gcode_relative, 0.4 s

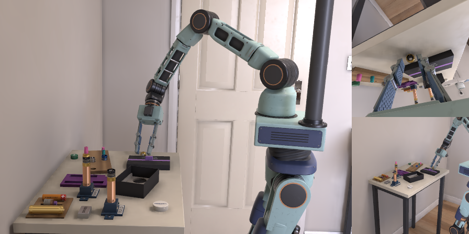R 524 -25 31, 0 63 -77, -100 0 0, 36. Base. Camera 104 1507 498, 18 -96 -21, -98 -20 3

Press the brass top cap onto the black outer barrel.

G91 G1 X-0.2 Y5.9 Z1.4 A-16.1 B-0.1 C0.3 S35.9
